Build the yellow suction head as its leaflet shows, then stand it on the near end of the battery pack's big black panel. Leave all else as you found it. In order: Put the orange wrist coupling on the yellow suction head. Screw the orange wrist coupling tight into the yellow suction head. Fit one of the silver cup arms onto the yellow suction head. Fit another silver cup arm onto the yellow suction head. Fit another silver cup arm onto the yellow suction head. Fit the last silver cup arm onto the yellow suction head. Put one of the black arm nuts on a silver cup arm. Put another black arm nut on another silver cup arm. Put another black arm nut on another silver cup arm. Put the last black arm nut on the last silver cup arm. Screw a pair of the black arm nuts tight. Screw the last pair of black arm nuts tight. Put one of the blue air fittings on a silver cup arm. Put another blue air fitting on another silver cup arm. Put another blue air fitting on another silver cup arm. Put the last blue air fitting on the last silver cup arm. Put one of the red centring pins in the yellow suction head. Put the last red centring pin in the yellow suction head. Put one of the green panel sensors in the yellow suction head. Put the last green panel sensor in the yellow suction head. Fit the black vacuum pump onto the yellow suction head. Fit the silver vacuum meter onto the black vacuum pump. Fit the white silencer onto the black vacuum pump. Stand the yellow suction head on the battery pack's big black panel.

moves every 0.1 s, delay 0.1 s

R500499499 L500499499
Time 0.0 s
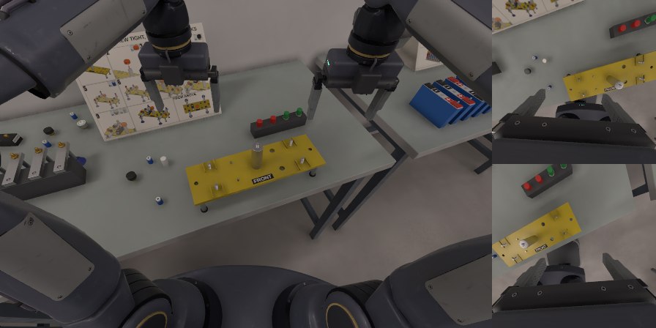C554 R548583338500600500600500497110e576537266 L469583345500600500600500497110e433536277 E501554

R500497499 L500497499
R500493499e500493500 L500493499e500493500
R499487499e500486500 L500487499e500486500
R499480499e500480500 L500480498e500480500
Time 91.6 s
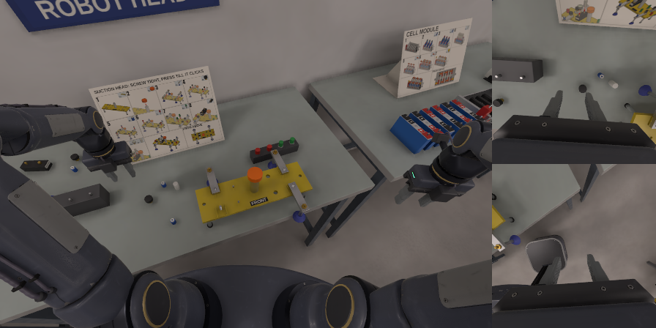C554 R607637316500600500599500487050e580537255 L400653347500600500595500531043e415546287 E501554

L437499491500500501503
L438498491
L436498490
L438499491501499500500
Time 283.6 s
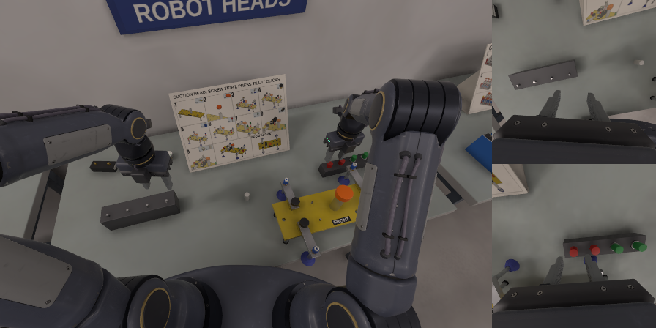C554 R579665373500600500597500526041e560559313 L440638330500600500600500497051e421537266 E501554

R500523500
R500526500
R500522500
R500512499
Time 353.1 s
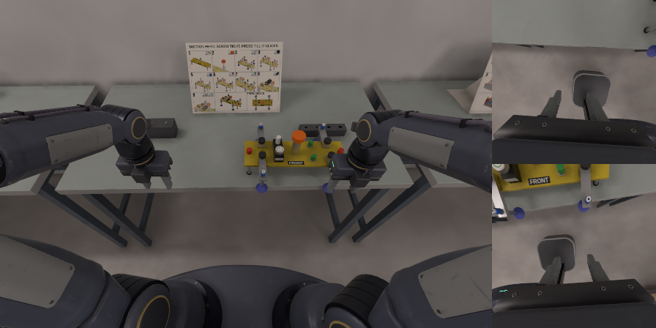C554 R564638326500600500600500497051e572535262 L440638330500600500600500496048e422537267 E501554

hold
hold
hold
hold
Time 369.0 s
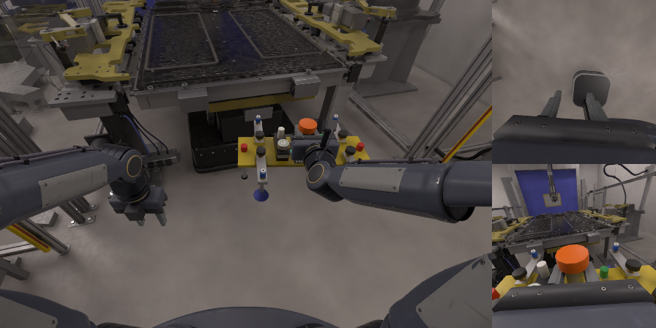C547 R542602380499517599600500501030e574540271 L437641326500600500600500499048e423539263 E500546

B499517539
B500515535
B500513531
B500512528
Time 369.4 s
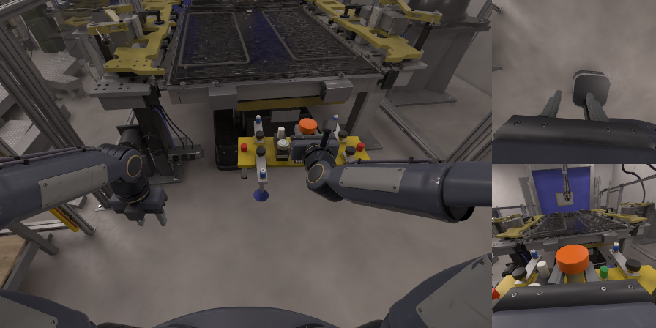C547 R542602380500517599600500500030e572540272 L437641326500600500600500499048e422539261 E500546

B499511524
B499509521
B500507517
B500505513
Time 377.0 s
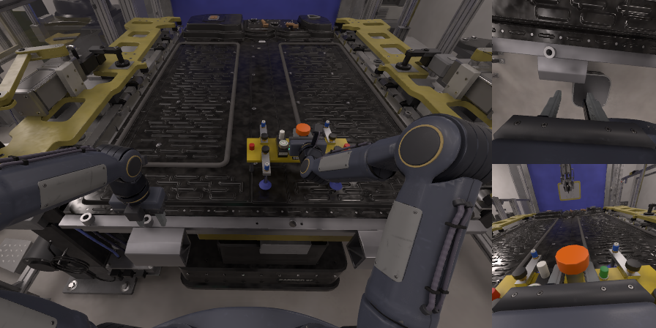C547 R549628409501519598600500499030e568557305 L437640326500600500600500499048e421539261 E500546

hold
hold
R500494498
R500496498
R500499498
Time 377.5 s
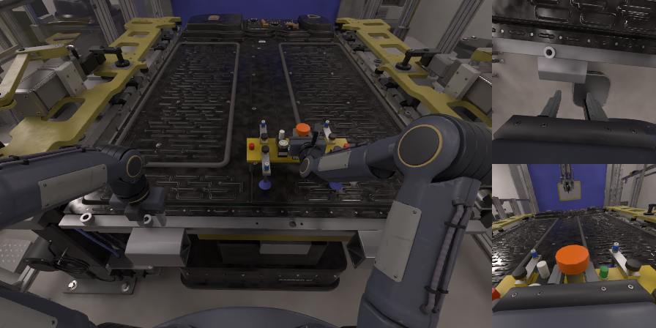C547 R549629409501519598600500499030e568557305 L437640326500600500600500499048e421539261 E500546

R501499498
R501499498
R500498498
R499499498
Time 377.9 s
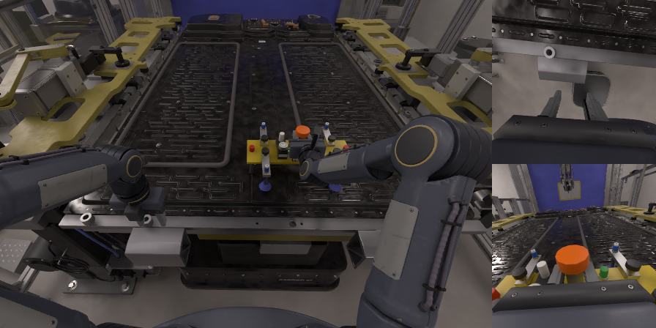C547 R549631409501519598600500499030e568558307 L437640326500600500600500499048e421539261 E500546

R499499498
R500499498
R500498498
R500498498
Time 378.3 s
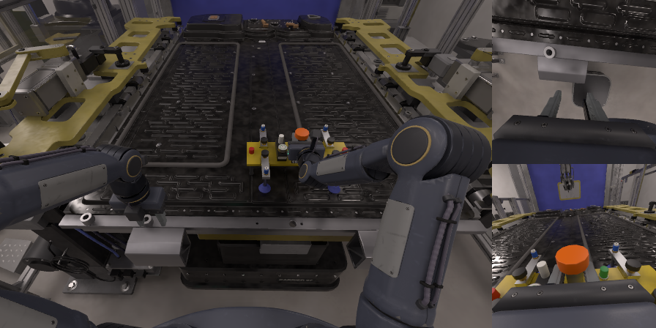C547 R549634409501519598600500499030e568560308 L437640326500600500600500499048e421539261 E500546

R500499498
R501499498
R501499499
R500500498
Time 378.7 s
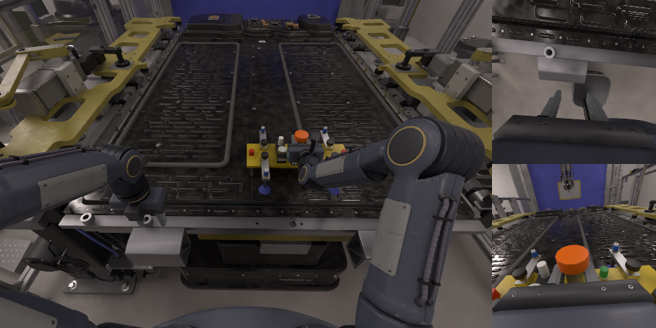C547 R549636409501519598600500499030e568561309 L437640326500600500600500499048e421539261 E500546

R500502498
R500505498
R500507498
R500496498
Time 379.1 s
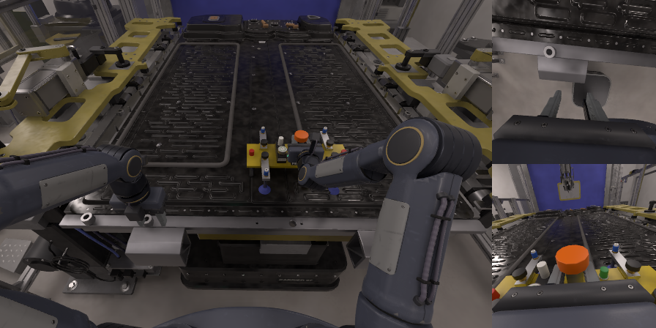C547 R549636410501518598600500499030e568562311 L437641326500600500600500499048e422539262 E500546

hold
hold
hold
hold
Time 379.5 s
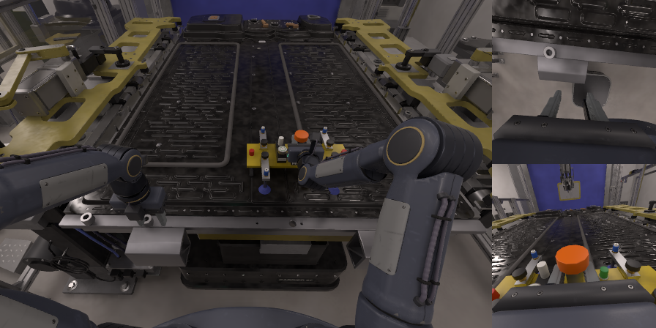C547 R549635410501519598600500499030e568561310 L437640326500600500600500499048e422539262 E500546

hold
R500498498
R500503499500500500520
R500504499
hold
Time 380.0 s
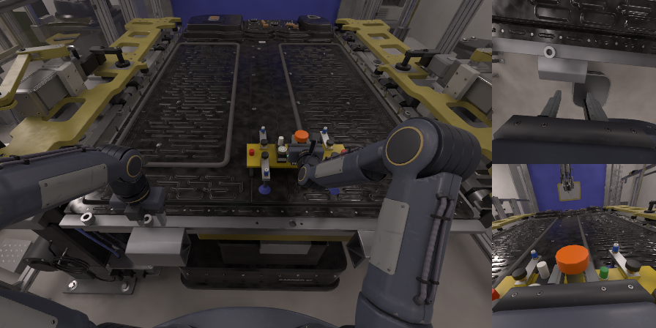C547 R549636410501518598600500499030e568562311 L437640327500600500600500499048e422539262 E500546

hold
hold
hold
R500500496
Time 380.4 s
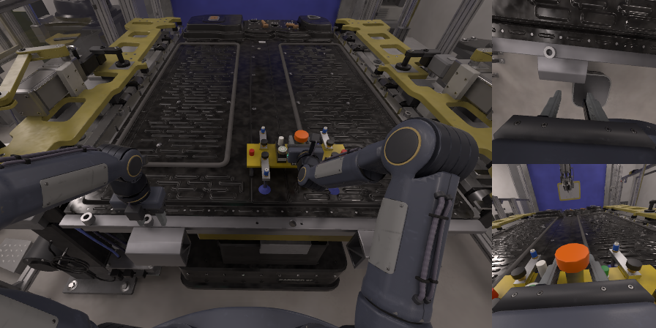C547 R549637410501518598600500499050e568562311 L437641327500600500600500499048e422539262 E500546

R500497486
R500494474
R500489459
R500483450
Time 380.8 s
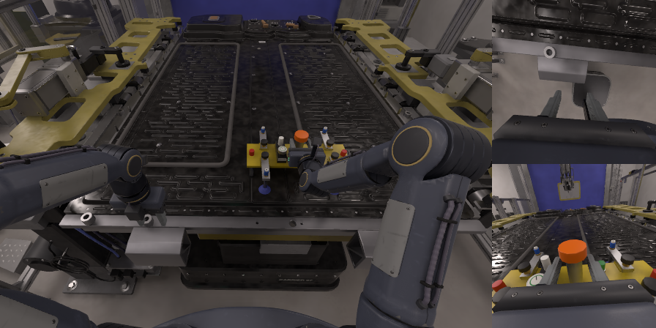C547 R549635400501519598600500499050e570557306 L437641326500600500600500499048e422539262 E500546

R500471450
R500461453
R499457462
R499460473
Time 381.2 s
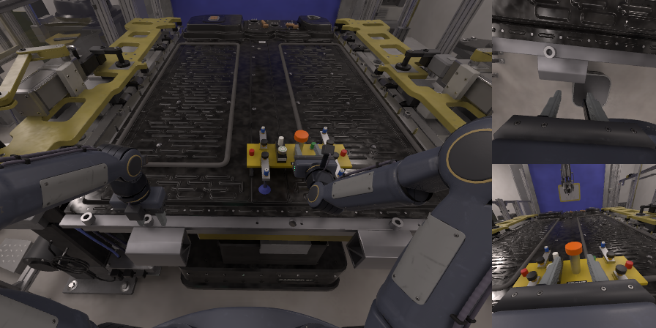C547 R549620381501519598600500499050e572545286 L437640327500600500600500499048e422539263 E500546

R500468482
R500478488
R500488494
hold
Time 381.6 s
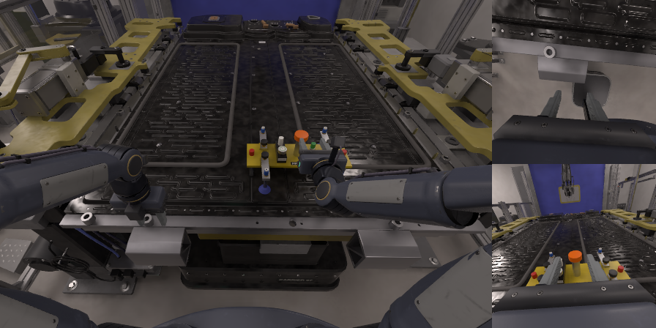C547 R548610376501519598600500499050e574541274 L437640327500600500600500499048e422539263 E500546

hold
R500499499
hold
hold
R500498499
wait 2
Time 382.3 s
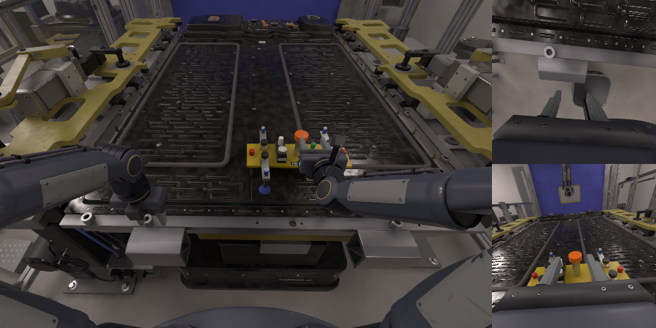C547 R548610376501519598600500499050e574541273 L437640327500600500600500499048e422539263 E500546

hold
hold
hold
hold
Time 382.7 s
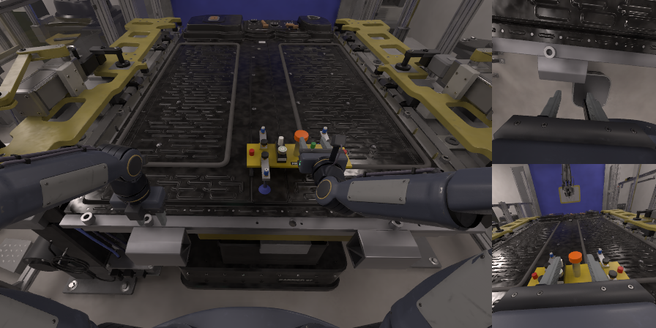C547 R548610376501519598600500499050e574541273 L437640327500600500600500499048e422539263 E500546

hold
hold
hold
hold
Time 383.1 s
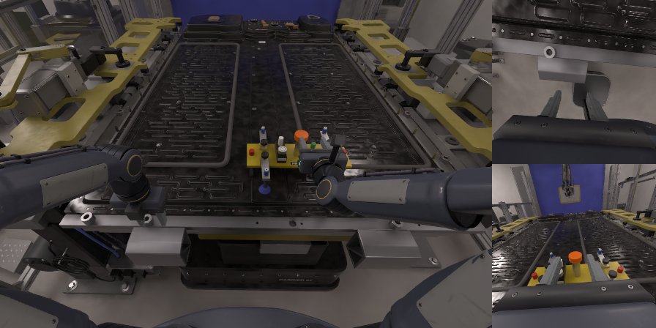C547 R548610376501519598600500499050e574541273 L437640327500600500600500499048e422539263 E500546

done
